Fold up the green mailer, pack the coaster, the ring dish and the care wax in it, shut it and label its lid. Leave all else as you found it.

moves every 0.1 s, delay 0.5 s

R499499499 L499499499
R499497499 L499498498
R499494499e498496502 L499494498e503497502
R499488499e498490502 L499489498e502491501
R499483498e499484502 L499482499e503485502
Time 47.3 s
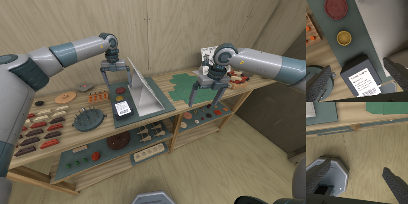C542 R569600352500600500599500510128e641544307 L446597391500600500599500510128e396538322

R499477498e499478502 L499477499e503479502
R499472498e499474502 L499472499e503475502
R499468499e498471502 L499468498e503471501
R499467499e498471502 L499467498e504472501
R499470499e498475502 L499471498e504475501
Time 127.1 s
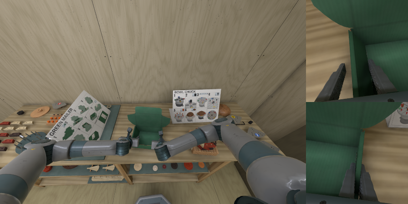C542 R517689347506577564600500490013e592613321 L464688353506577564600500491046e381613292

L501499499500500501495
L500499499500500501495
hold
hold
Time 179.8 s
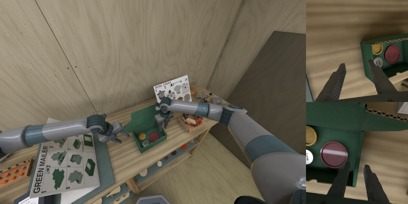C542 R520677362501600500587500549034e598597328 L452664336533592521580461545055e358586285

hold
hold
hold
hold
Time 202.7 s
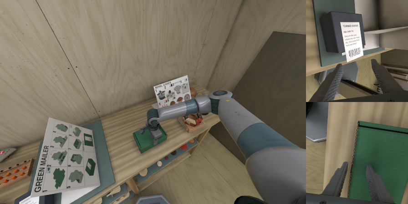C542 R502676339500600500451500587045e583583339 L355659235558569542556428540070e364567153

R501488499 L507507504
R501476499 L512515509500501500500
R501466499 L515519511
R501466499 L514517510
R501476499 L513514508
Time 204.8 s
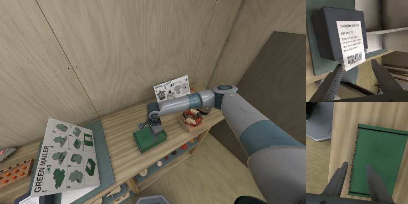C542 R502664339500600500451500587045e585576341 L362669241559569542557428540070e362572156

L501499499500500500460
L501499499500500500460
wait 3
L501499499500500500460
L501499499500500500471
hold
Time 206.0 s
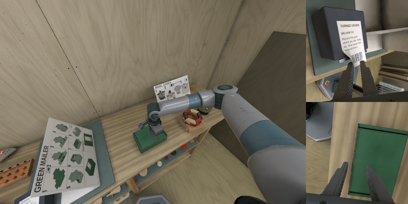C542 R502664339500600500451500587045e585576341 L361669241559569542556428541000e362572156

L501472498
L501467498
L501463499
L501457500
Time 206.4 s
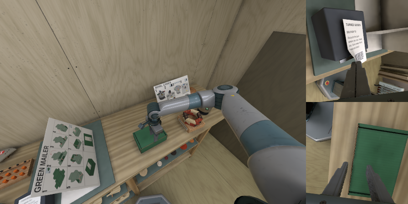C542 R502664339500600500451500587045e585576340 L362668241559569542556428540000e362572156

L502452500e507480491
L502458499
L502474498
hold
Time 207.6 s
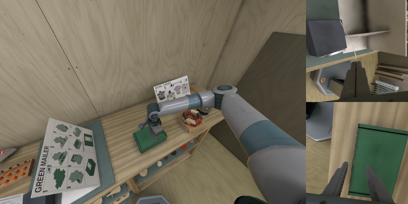C542 R502665339500600500451500587045e585576341 L362643241559569542556428540000e366559150

R501491521489529499500 L513439537499501502500
R500490521489529499500 L519444540499501502500
R500491520489529499500 L526451544499501502500
R500492520489528499500 L534462549
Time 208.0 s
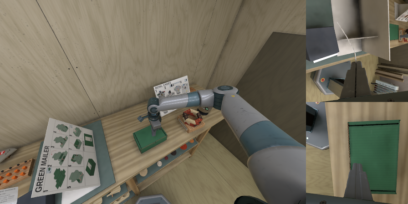C542 R502662345500599489476511597000e585576340 L362625250557572540559431541000e364550152

R500491521489528499500 L539473552500501501500e473495539
R500491522489529499500 L544486553499502501500e469500547
R500491522489529499500 L546496553499502502500e468503551
R500491522490529499500 L548505552499501502500e468507558
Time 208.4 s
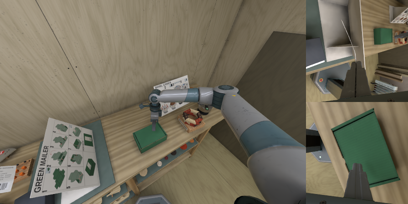C542 R502659351496597478507523597000e585576341 L367607261556574537561433542000e360544156

R499491522490528499500 L549512551500500502500
R499490522489529499500 L549517549500500502500
R499491522489529499500 L550520548500501502500
R499490523489529499500 L551523547500501502500
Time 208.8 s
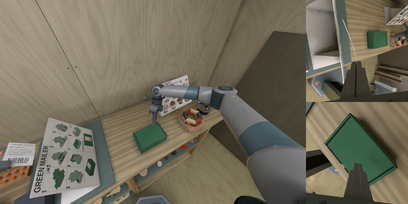C542 R502656360486593466544536582000e583577340 L382599282554577534564436542000e348541174

R499491522490527499500e496500501 L551524545500501502500
R500493515493519500500 L552526542
R501496507 L554527539499500502500
L556527536499501502500
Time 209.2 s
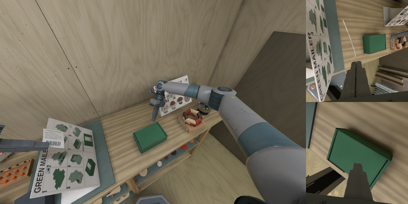C542 R501653368475588461569545556000e583579340 L399605300552579533566438542000e339545196

L558527533499501502500
L560527529499501502500
L562527526500500502500e521534579
L563526522500500502500
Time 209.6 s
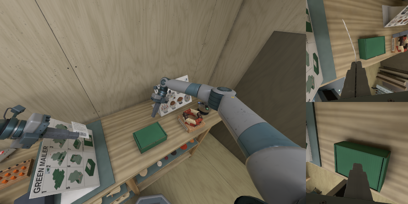C542 R501651374466585460581549533000e582578340 L414613313551580531568440542000e334552216

L564526520500500502500
L565525518499501502500
L566525517499501502500
L566525515499501502500
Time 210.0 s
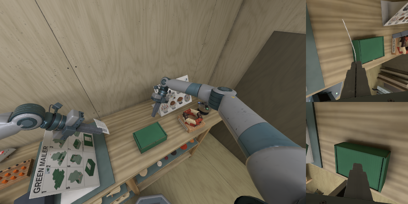C542 R501651374465585460581549533000e583578340 L434623325550582529570442542000e336565245

L567525514499501503500e554532561
L567524513e558529556
L567524513500501502500e560527550
L567524513500501502500e562527544
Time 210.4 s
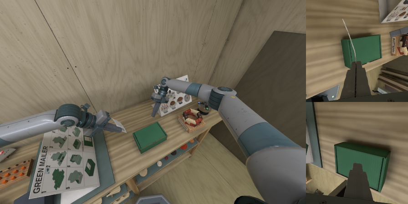C542 R501651374465585460581549533000e583578340 L456632332548583528572444542000e347577271

L567524513500501502500e565525540
L567523512499500502500e567522536
L563522511499500502500
L544514507
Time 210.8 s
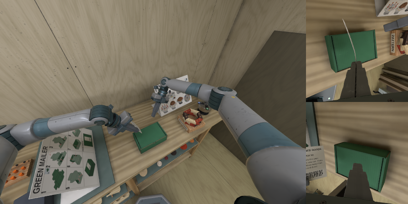C542 R501651374465585460581549533000e582578339 L479641338546585526574447542000e365589293

L521507503
R499499498
hold
hold
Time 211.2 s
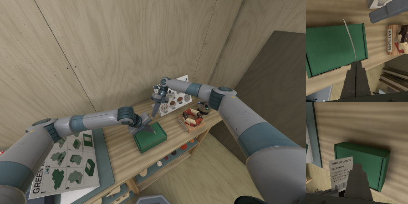C542 R501651374465585460581549533000e582578339 L503650343544586524575449542000e387597307

hold
hold
hold
hold
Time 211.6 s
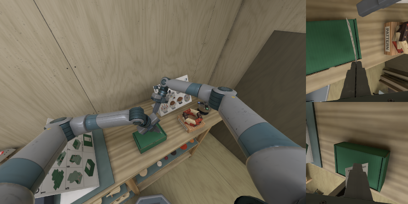C542 R500651374465585460581549533000e582578339 L511653344543587524576450542000e398601312

hold
L498512498
L497524498
L494529496
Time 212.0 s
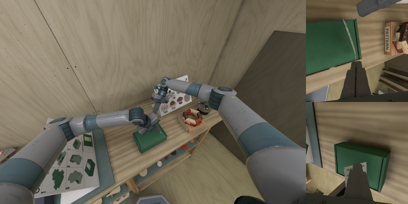C542 R500651374465585460581549533000e582578339 L511653344544587524576450542000e398601312

R499500497 L491524495
R494505486 L488518492
R489512473 L486515491e487504490
R486517464 L487514491
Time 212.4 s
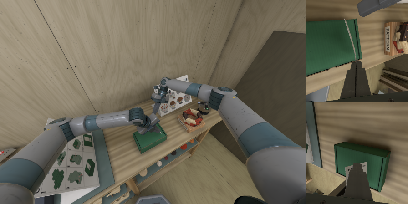C542 R500651374465585460581549533000e582578339 L510655344544587524576450542000e398601312

R486520463 L488514492
R488525471 L490516493
R492529481 L491517494
R496523490 L494512496
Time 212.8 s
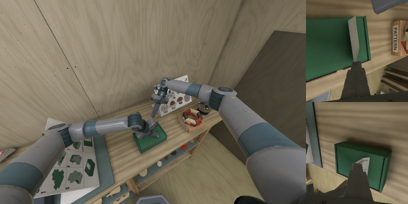C542 R499652371465585460581549533000e582578339 L507664343544587524576450542000e396607307

hold
hold
hold
hold
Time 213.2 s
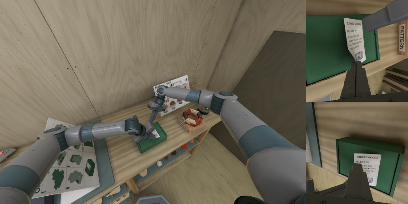C542 R494661360465585460581549533000e585585337 L503670340544587524576450542000e391609303

R500499499
hold
R499499499
R499499499
hold
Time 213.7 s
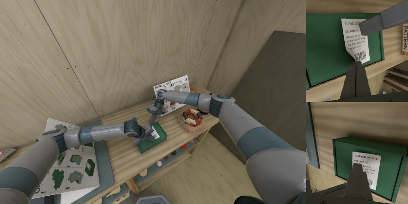C542 R494665359465585460581549533000e585587336 L502672340544587524576450542000e391610302

hold
R499508498e494502501
R499517498500501500500 L500500499
R499521498
R500520499
R500516499
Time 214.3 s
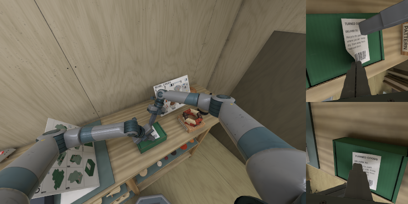C542 R494665359465585460581549533000e584587336 L502672340544587524576450542000e391610302

R500512499
hold
L501499498500501500500
L501499498
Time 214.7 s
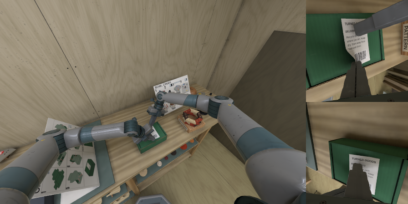C542 R494671359465585460581549532000e583590336 L502672340544587524576450542000e391610302

hold
hold
L501499498500500500514
hold
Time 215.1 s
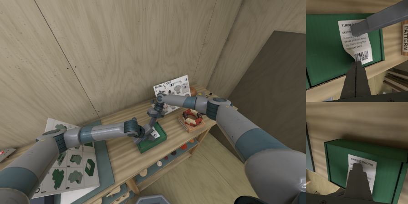C542 R494673359465585460581549532000e582591336 L502672340543587524576450542000e391610302

hold
R501502499
L498495499
L495488497
L491482495
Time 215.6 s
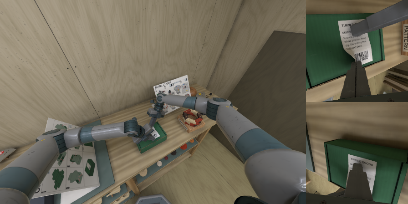C542 R493673359465584460581549532000e582591336 L502672340544587524576450542010e391610302

L489479493
L485476491e483484499
L480472487
R501498499 L470475481
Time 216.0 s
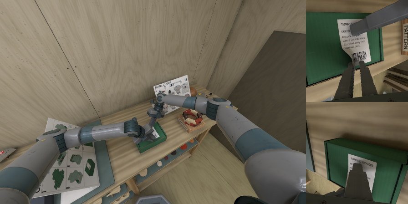C542 R493673359464584460581549532000e582591336 L502672340543587524576450542014e391610302

R501492499 L461484475
R505490490503499496500 L455494470
R513492474509498492500 L452498468e454487463
R516501468511497491500 L461498472
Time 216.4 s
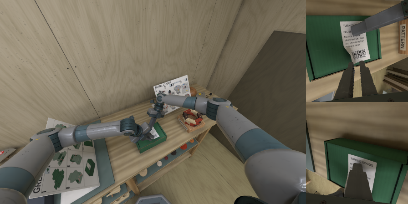C542 R493673359464584460581549532000e582592336 L498665338544587524576450542014e387607302

R512510476508498494500 L477498483
R506513490
hold
R501500501 L501501501
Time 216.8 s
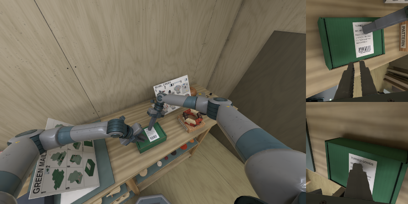C542 R494672357467586461582547533000e585589335 L484659329543587524576450542014e370601291

R501492500e500493502
R491489505504500497500
R472490513509499493500
R464498514511498491500
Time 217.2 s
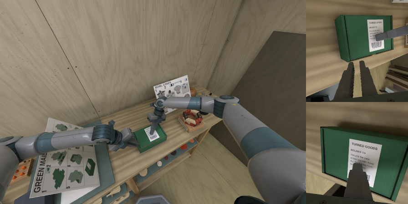C542 R498674351474591469584538539000e589588336 L476658324544587525576450542014e365598287

R474509510 L499499498
R489512504
R499509501
R502499500
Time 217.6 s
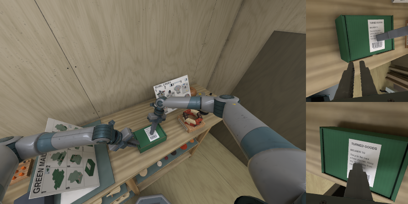C542 R497673351474592469584537539000e588586336 L476659324543587524576450542014e364598286

R502492499
R506490491504500497500
R512492476509499493500e506483504
R516501470511499491500
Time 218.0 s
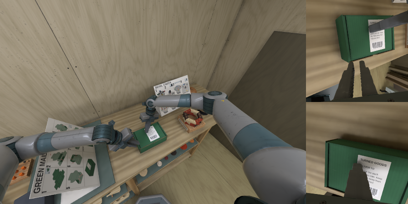C542 R489674355483596478586526544000e576584339 L476659324544587524576450542014e365598286

R512509478508499494500
R506513489
R502509497
R501500500
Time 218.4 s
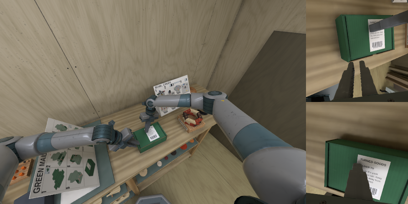C542 R489673354484597480587523544000e577582339 L476659324543587524576450542014e364598286

R501492500
R506489495503500497500
R516492486509500493500
R519501481511500491500
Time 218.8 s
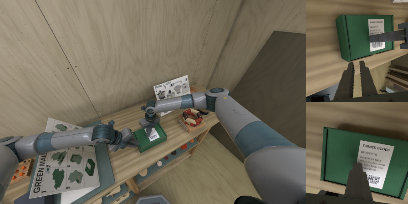C542 R492675347491599489587513547000e578580340 L476658324543587524576450542014e364598287

R514511486
R506513494
hold
R501500499
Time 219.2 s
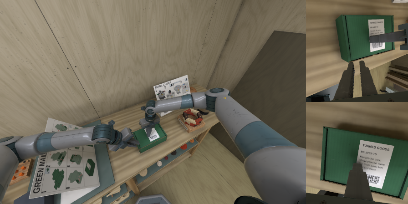C542 R493673347492599490588512547000e578579340 L476658324544587524576450542014e365598286

R501493499e499492502
R507490503e503489502
R517490508501499500500e512489500
R521498509e517498497
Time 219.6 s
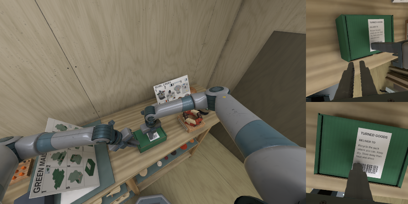C542 R497676343500600499588501547000e577579341 L476658324543587524576450542014e365598287

R515508506e510505497
R507512502500500500500
R502509500
R500500500
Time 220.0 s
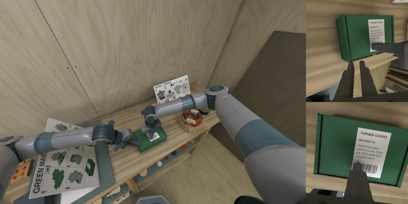C542 R498674343500600499588500547000e578577341 L476658324544587524576450542014e365598286

R500493500
R506489503
R516490508
R521498509
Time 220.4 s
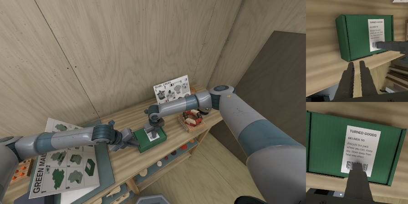C542 R503675345500600500588500548000e582577340 L476658324543587524576450542014e364598287

R516509506
R507512502
R502509500
R500500500
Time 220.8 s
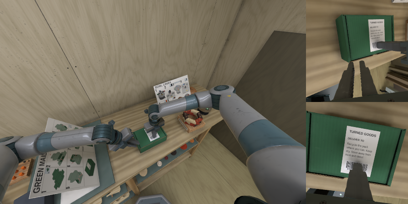C542 R504673346500600500588500548000e584575340 L476658324544587524576450542014e365598286

R500493499
R496489508
R488489522
R485497527e480498505
